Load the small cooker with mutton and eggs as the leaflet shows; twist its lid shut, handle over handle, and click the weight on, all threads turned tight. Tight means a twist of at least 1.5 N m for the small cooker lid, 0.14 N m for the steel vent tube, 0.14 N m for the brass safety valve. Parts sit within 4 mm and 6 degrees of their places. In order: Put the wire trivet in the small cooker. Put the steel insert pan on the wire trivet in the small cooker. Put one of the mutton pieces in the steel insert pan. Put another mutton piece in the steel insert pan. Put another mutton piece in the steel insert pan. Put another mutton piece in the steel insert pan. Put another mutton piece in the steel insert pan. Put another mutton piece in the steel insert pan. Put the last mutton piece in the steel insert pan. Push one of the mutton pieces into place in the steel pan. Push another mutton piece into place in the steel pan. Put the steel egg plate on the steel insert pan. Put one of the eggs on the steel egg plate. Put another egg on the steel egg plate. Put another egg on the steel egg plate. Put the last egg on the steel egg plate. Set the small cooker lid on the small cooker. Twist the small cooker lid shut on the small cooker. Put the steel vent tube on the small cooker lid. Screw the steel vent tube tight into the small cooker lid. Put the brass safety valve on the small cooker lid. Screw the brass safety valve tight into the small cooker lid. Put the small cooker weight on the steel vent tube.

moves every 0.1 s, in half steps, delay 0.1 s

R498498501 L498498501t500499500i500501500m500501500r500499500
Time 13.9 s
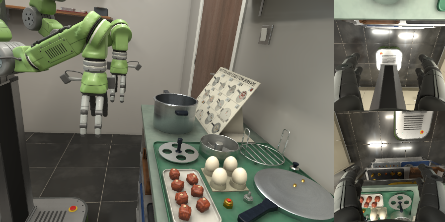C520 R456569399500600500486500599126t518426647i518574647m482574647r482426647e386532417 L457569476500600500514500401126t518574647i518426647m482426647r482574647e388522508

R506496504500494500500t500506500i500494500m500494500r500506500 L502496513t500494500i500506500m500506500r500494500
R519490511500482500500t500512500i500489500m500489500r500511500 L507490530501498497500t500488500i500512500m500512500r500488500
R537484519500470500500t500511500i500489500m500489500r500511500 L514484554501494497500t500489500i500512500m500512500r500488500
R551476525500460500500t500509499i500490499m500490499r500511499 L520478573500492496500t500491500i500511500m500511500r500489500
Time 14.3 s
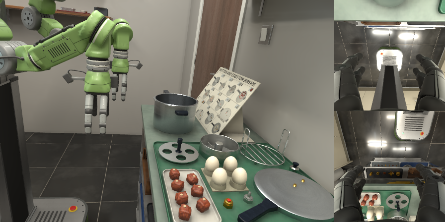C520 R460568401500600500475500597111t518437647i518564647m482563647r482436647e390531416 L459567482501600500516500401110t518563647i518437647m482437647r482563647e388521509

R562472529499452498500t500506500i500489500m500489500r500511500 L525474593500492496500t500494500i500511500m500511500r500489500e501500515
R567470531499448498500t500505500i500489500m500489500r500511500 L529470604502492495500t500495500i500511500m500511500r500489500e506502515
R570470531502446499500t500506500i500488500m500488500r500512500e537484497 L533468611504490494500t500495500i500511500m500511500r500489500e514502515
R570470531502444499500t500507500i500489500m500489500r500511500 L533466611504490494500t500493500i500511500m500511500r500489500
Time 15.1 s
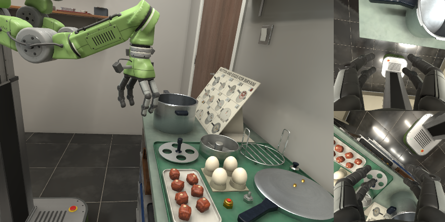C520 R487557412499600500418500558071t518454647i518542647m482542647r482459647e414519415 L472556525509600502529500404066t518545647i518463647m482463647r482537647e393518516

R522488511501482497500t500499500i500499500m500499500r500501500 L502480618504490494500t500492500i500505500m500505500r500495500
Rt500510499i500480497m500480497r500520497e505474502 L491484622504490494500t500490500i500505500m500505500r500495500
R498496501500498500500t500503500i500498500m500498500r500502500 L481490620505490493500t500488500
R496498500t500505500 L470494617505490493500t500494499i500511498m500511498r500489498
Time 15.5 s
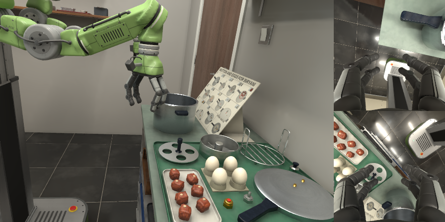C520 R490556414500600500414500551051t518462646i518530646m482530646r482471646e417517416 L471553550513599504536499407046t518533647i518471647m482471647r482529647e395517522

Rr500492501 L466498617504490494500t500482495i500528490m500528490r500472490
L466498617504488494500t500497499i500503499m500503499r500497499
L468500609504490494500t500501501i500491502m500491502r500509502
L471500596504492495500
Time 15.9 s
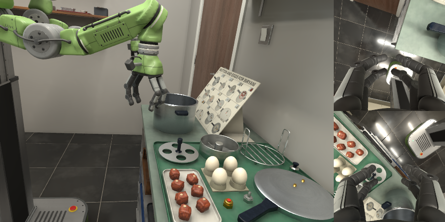C520 R490556414500600500414500551058t518463647i518537647m482537647r482463647e417517416 L465552573517598507543499410028t518525645i518481645m482481645r482519645e394517528

L474498576505494497500
L480498557504494498500
L488498533
L494498514502498499500
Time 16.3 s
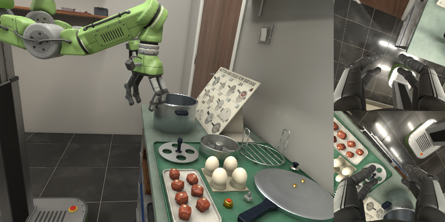C520 R490556414500600500414500551059t518463647i518537647m482537647r482463647e417517416 L461552586518598509546500411040t518528647i518472646m482472646r482528646e395517533

hold
hold
hold
hold
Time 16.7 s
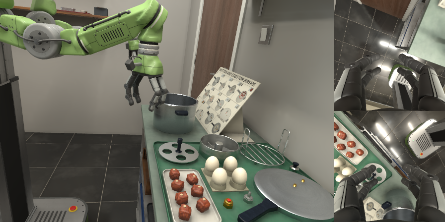C520 R490556414500600500414500551059t518463647i518537647m482537647r482463647e417517416 L461552587518598510546500411040t518528647i518472646m482472646r482528646e395517533

hold
R496498497 L496498497
hold
Re493486499 L496498497
Re496486500 Le500502500
hold
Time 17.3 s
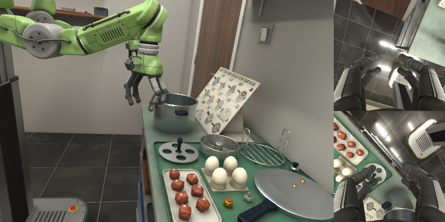C520 R490556414500600500414500551059t518463647i518537647m482537647r482463647e417516416 L461552587518598510546500411040t518528647i518472646m482472646r482528646e395517533

R498500501e501498502 L497500499e503502501
R497510499e503512501 L499508498e503512501
R497522499e500524500 L499522498e503524501
R497530499e500532500 L499530498e503530501
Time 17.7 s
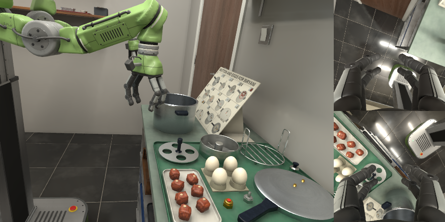C520 R490557414500600500414500551059t518463647i518537647m482537647r482463647e416517416 L461554586518598510546500411040t518528647i518472646m482472646r482528646e395520533

R499524498e503526501 L497524499e503526501
R499512498e503514501 Le503514501
Re500502500
Re501500502 Le503498501
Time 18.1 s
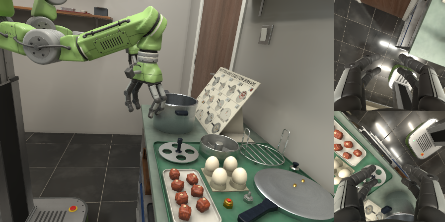C520 R490561414500600500414500551059t518463647i518537647m482537647r482463647e416521416 L461558586518598510546500411040t518528647i518472646m482472646r482528646e395523533

hold
hold
B501499501
B504497508
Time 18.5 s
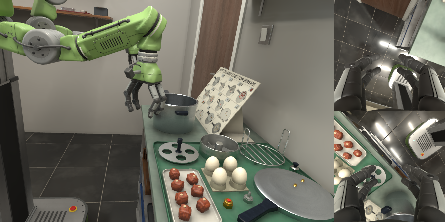C520 R490561414500600500414500551059t518463647i518537647m482537647r482463647e417521416 L461558586518598510546500411040t518528647i518472646m482472646r482528646e395523533

B509492521
B514487535
B520482547
B525478557
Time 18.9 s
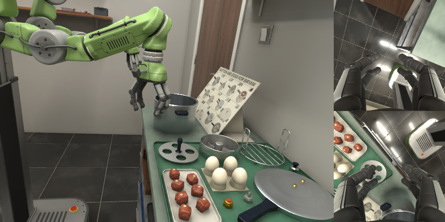C520 R497561420500600500411500545059t518463647i518537647m482537647r482463647e426521417 L456558590518598511552500415040t518528647i518472646m482472646r482528646e395523532

B530474567
B533472574
B535471578
B536471580
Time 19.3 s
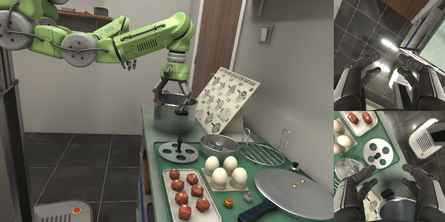C520 R518562438500600500404500527059t518463647i518537647m482537647r482463647e449521422 L444558597515598514568500426040t518528647i518472646m482472646r482528646e395523528

B536471581
B535471579
B533473574
B529475566
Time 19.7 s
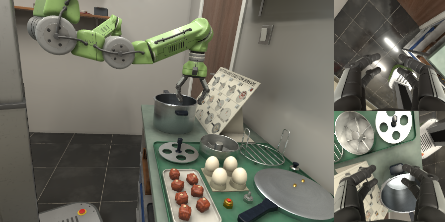C520 R536562465500600500400500504059t518463647i518537647m482537647r482463647e472521434 L428558604511598517582500443040t518528647i518472646m482472646r482528646e395523525

L497498499 B525479557
B520482546
B515487534
B509492521
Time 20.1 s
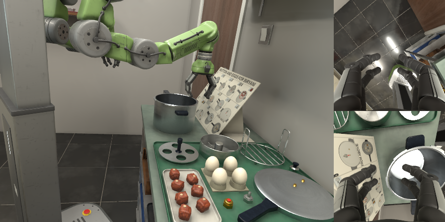C520 R544562485500600500401499489059t518463647i518537647m482537647r482463647e484521443 L417558606509598519590500457040t518528647i518472646m482472646r482528646e396523523

hold
hold
hold
hold
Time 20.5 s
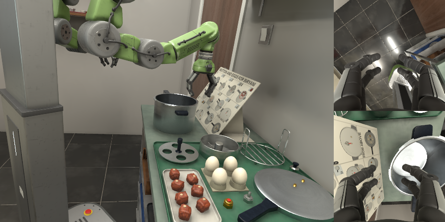C520 R545561489500600500401500486059t518463647i518537647m482537647r482463647e485521444 L415558606508598519591500459040t518528647i518472646m482472646r482528646e396523523

hold
hold
R508502476
R509502448
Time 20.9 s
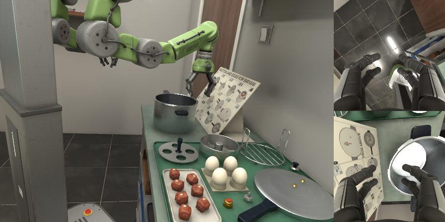C520 R545562489500600500401500486059t518463647i518537647m482537647r482463647e485521444 L415558606508598519591500459040t518528647i518472646m482472646r482528646e396523523

R514504418
R519504400
R522506385
R525508379e492508466
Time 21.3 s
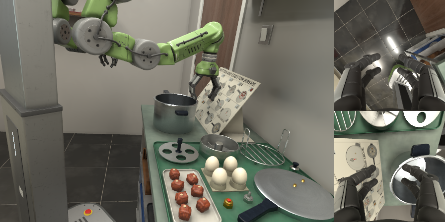C520 R548563472500600500401500487059t518463647i518537647m482537647r482463647e482521437 L415558606508598519591500459040t518528647i518472646m482472646r482528646e396523523

R529510377e498508470
R535508381
R552508392
R573510406
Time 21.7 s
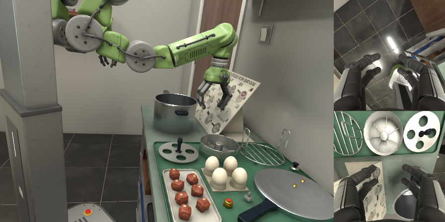C520 R555564447499600501401500487059t518463647i518537647m482537647r482463647e484522431 L415558606508598519591500459040t518528647i518472646m482472646r482528646e396523523

R598510432
R614508459
R625506481
R624506492
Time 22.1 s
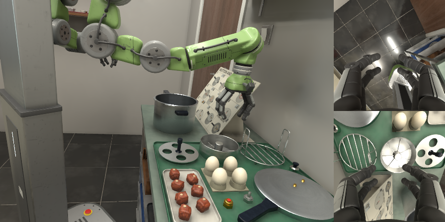C520 R575567435499600500401499486059t518463647i518537647m482537647r482463647e504520430 L415558606508598519591500459040t518528647i518472646m482472646r482528646e396523523

R614504495
R598502499
R576500499
R555498501
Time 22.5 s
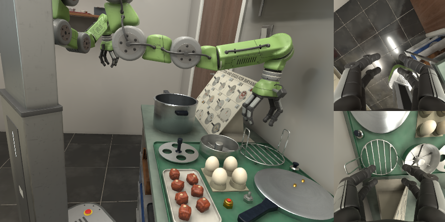C520 R597568434498600500401498486059t518463647i518537647m482537647r482463647e523513430 L415558606508598519591500459040t518528647i518472646m482472646r482528646e396523523

R528498501
hold
hold
hold
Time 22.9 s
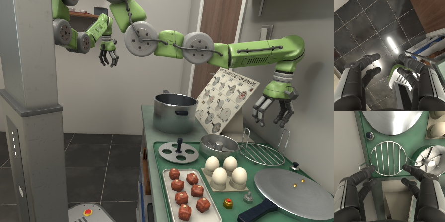C520 R603569434499600500401499487059t518463647i518537647m482537647r482463647e526512430 L415558606508598519591500459040t518528647i518472646m482472646r482528646e396523523

R498496501
hold
R499508503
R498530505
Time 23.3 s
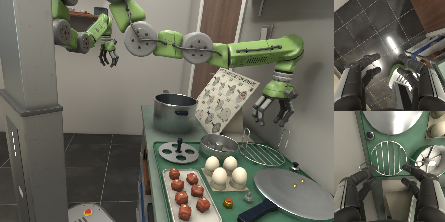C520 R603568434500600500401500487059t518463647i518537647m482537647r482463647e526512430 L415558606508598519591500459040t518528647i518472646m482472646r482528646e396523523

R499552507500498500500
R500566509
R500576509501498497500
R497582508501498497500
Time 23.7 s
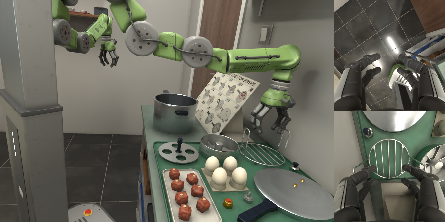C520 R603580436499600500401499486059t518463647i518537647m482537647r482463647e526517431 L415558606508598519591500459040t518528647i518472646m482472646r482528646e396523523

R497576504
R498564501
R497550499
R497534499
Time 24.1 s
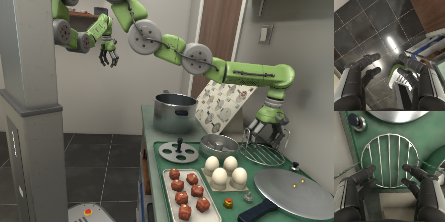C520 R603595436500600500401500485059t518463647i518537647m482537647r482463647e527520431 L415558606508598519591500459040t518528647i518472646m482472646r482528646e396523523

R497520499
R497512499
R497510499
R497508499
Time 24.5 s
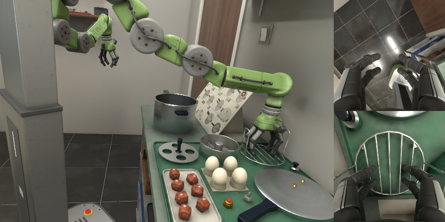C520 R603600436500600500401500485059t518463647i518537647m482537647r482463647e527521431 L415558606508598519591500459040t518528647i518472646m482472646r482528646e396523523

R497506499
hold
Rr500498500
Ri500501500
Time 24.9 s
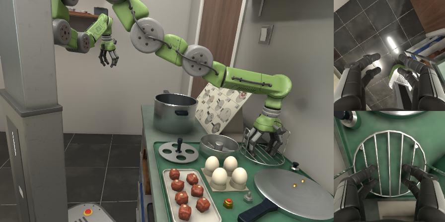C520 R603601436500600500401500485058t518463647i518537647m482537647r482464646e528521431 L415558606508598519591500459040t518528647i518472646m482472646r482528646e396523523

Rt500505500i500495500m500495500r500505500
hold
Rt500505500i500495500m500495500
Rt500501500i500498500m500498500r500501500
R497498499t500507499i500488498m500488498r500511498
Rt500514497i500479495m500479495r500521495
Rt500519495i500473492m500473492r500527492
Ri500475492
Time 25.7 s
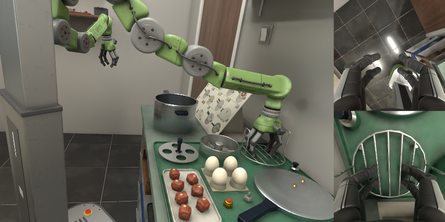C520 R603601436500600500401500485049t518468647i518532646m482532646r482468646e528521431 L415558606508598519591500459040t518528647i518472646m482472646r482528646e396523523

hold
hold
Ri500475493
hold
R496496500
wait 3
R497480499
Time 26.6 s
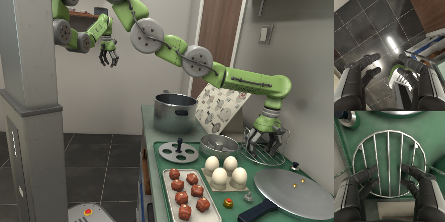C520 R603601436500600500401500485049t518468647i518532646m482532646r482468646e527522431 L415558606508598519591500459040t518528647i518472646m482472646r482528646e396523523

R497460499
R497438499
R496422500
R496404502
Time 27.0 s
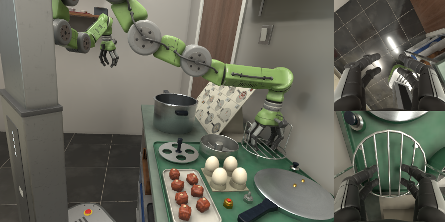C520 R603590436501600500401501485049t518468647i518532646m482532646r482468646e525520431 L415558606508598519591500459040t518528647i518472646m482472646r482528646e396523523

R496396502
R498400501
R497412499
R497430499
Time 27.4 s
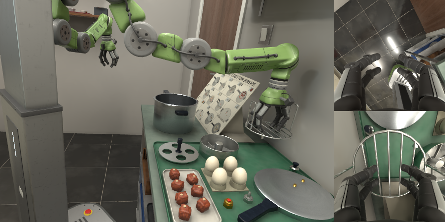C520 R603571437501600500401501485049t518468647i518532646m482532646r482468646e525514431 L415558606508598519591500459040t518528647i518472646m482472646r482528646e396523523

R497448499
R497472499
R497488499
hold
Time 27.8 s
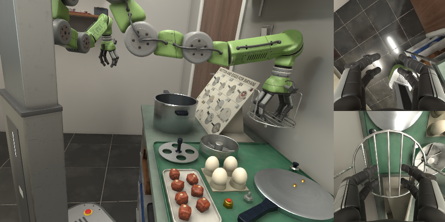C520 R603565437500600500401500485049t518468647i518532646m482532646r482468646e526511431 L415558606508598519591500459040t518528647i518472646m482472646r482528646e396523523

hold
B499501500
B492503500
B480507500
B465512501
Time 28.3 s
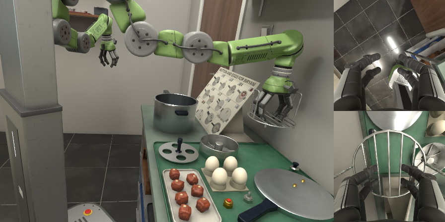C520 R602565436500600500401500485049t518468647i518532646m482532646r482468646e523511430 L414558606508598519591501459040t518528647i518472646m482472646r482528646e393523522

B453517501
B445520501
B441521501
B442521501
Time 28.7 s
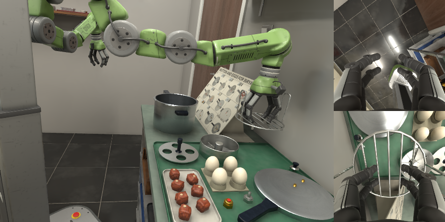C520 R582564427500600500401500485049t518468647i518532646m482532646r482468646e502511420 L394557596508598519591500459040t518528647i518472646m482472646r482528646e373523511

B448519501
B458515501
B470510501
B484505500
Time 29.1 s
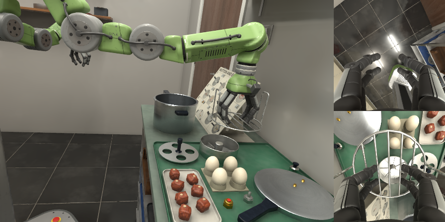C520 R563564418501600500401501484049t518468647i518532646m482532646r482468646e486511412 L374557586509598519591500459040t518528647i518472646m482472646r482528646e355523503

hold
hold
hold
hold
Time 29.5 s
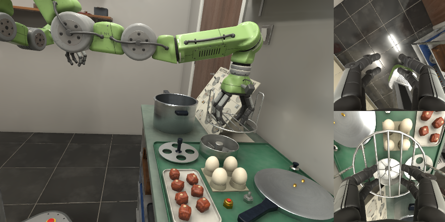C520 R562565417500600500401500484049t518468647i518532646m482532646r482468646e485511411 L373558585508598519591500459040t518528647i518472646m482472646r482528646e354523503

hold
hold
hold
hold
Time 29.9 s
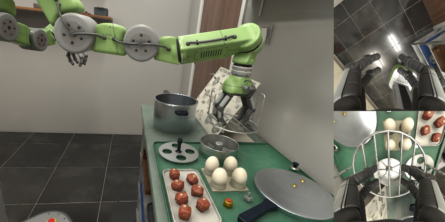C520 R561564417500600500401500484049t518468647i518532646m482532646r482468646e484511411 L372557585508598519591500459040t518528647i518472646m482472646r482528646e354523502

hold
hold
R486496521
R468494543500498500500
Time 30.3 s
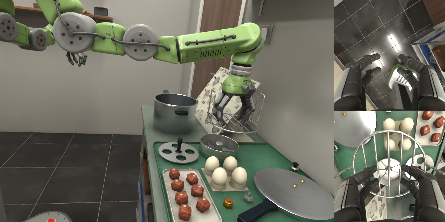C520 R562565417500600500401500484049t518468647i518532646m482532646r482468646e484511412 L373558585508598519591500459040t518528647i518472646m482472646r482528646e354523502

R453494571
R445494589500498500500
R439494604500496500500
R435496610
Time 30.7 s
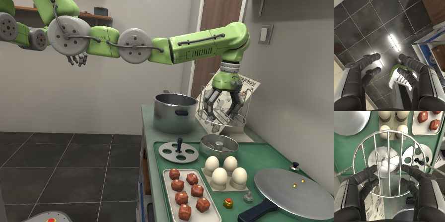C520 R552564432501600500401501483049t518468647i518532646m482532646r482468646e476515419 L373558585508598519591500459040t518528647i518472646m482472646r482528646e354523502

R435496610500496500500
R435496610501496502500
R435496610501496502500
R433498611501496502500
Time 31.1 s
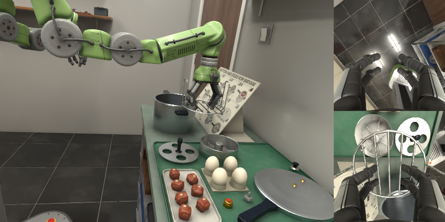C520 R540564455501600500402501480049t518468647i518532646m482532646r482468646e469518428 L373558585508598519591500459040t518528647i518472646m482472646r482528646e354523502

R435500610
R436500607501496502500
R439498601
R446496588
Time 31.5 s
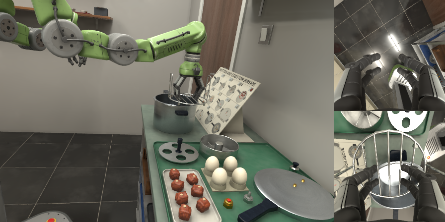C520 R527564478500600499403500478049t518468647i518532646m482532646r482468646e464519437 L373558585508598519591500459040t518528647i518472646m482472646r482528646e354523502

R459498568502498499500
R470498547
R485498523
hold
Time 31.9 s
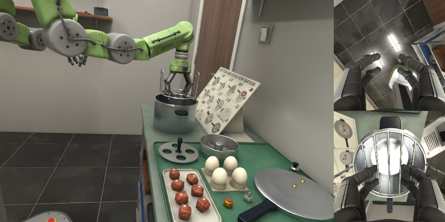C520 R519564491500600500403500477049t518468647i518532646m482532646r482468646e462519442 L372558586508598519591500459040t518528647i518472646m482472646r482528646e354523502

R498498496
hold
R498502496
R499520498
